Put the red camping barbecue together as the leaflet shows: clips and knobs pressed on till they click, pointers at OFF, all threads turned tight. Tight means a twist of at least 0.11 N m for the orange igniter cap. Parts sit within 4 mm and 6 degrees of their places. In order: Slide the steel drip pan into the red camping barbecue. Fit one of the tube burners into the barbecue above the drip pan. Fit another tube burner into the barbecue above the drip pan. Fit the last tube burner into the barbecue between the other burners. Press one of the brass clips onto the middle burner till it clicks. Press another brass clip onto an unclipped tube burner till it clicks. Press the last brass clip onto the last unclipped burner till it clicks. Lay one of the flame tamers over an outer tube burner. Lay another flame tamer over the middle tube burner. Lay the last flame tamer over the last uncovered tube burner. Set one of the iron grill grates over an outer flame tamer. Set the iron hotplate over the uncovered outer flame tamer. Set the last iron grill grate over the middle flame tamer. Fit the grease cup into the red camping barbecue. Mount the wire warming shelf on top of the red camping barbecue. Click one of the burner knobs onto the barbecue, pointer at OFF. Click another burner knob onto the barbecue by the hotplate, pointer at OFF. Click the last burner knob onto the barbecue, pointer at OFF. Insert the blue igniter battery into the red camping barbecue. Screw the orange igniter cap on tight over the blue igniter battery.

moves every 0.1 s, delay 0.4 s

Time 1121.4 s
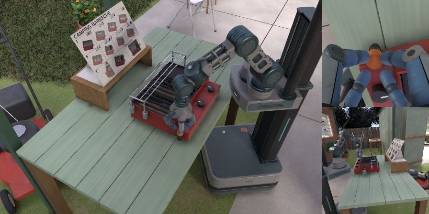C545 R520762474500600500500500600036t500471657i527500657m500527657r473500657e577659497

R500511500
R500510500
hold
hold
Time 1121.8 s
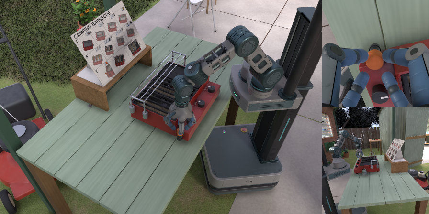C545 R520763474500600500500500600039t500471657i529500658m500529657r471500657e576660497

R499501501
Rt500505500i495500500m500496500r505500500
hold
Ri495500500r505500500
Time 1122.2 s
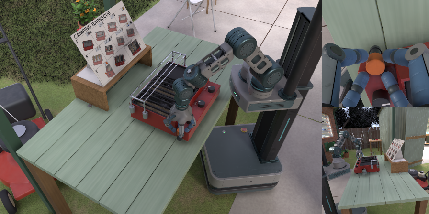C545 R520766474500600500500500600038t500471657i529500658m500528657r471500657e576661496

Rt500502500i495500500m500496500r505500500
Rt500499500i495500500m500496501r501500500
Ri499500500
Rt500505498i493500497m500495498r508500497
Rt500513495i483500491m500485492r519500491
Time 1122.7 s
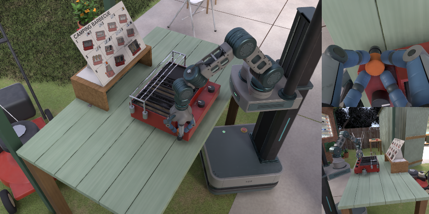C545 R520766474500600500500500600030t500475658i524500658m500524657r476500658e575661496

Rt500516493i478500488m500480489r524500488
hold
R500500500500506500500i478500488m500480489r523500488
R500500500500515500500t500516492i475500486m500477487r526500486
R500500500500522500500t500518491i473500484m500474485r529500484
R500500500500524500500t500519490i472500483m500473483r530500482
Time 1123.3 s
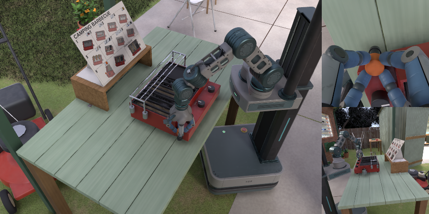C545 R520766474500600500500500600026t500477657i522500657m500522657r477500657e575661496

R500500500500525500500m500473484
R500500500500525500500
R500499500500519500500
R500499500500510500500
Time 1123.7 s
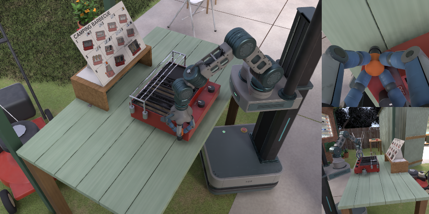C545 R520766474501600500531500595025t500477657i522500657m500521657r477500657e575661496

hold
hold
hold
hold
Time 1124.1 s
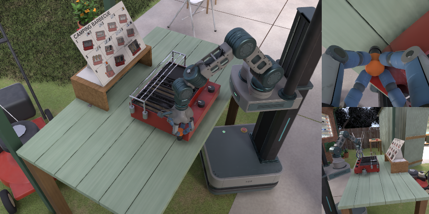C545 R520766474501600500550500586025t500478656i522500657m500522657r477500657e575661496

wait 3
Rt500509496i485500493m500485493r516500493
Rt500501500i501500500m500501500r501500500
Rt500498500i502500500m500502500r498500500
Rt500496500i504500500m500504500r496500500
hold
hold
R500500500i503500500m500502500r498500500
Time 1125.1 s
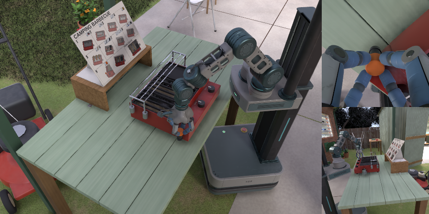C545 R520766474501600500550500586029t500476657i524500657m500524657r476500658e575661496

Rm500502500
Rt500499501m500502500
Rt500498501m500502500r499500500
Ri501500500
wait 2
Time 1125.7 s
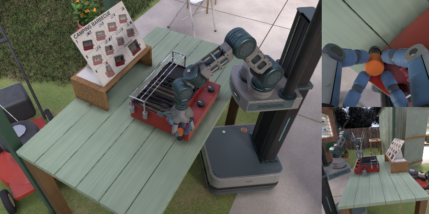C545 R520766474501600500551500586037t500472657i528500657m500528657r472500658e575661496

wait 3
R500501500
hold
R500500500
hold
R500498500e504501500
R500489500e508499501
R501477500
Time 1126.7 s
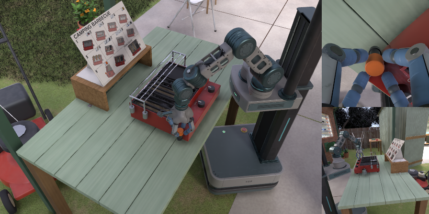C545 R520766474501600500551500586039t500471657i529500657m500529657r471500658e575661496

R501465501
R503457503t500494500i506500500m500506500r494500500
R508453506t500482500i518500500m500518500r482500500
R514454510
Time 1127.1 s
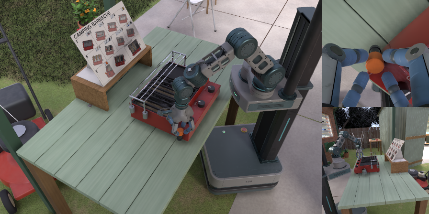C545 R520762474500600500551500586039t500471657i529500657m500529657r471500658e578660497

R519457513
R523460516
R527466518501500500500
R528474518
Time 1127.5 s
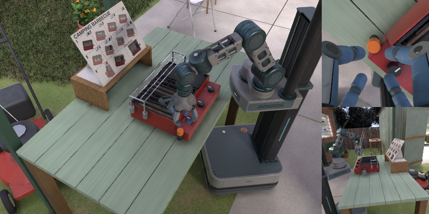C545 R523743477500600499551500586065t500457658i541500658m500541658r459500658e587653501

R524483515
R517491511
R509496506
hold
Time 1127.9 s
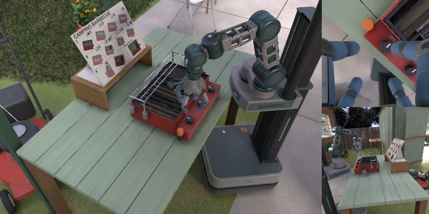C545 R534728484499600500551501586074t500453658i547500657m500547657r453500658e601646506

hold
hold
hold
hold
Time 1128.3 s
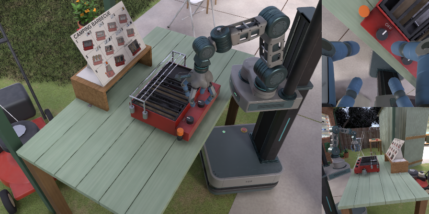C545 R538725487500600500551500586074t500453658i547500657m500547657r453500658e606645508

hold
hold
hold
hold
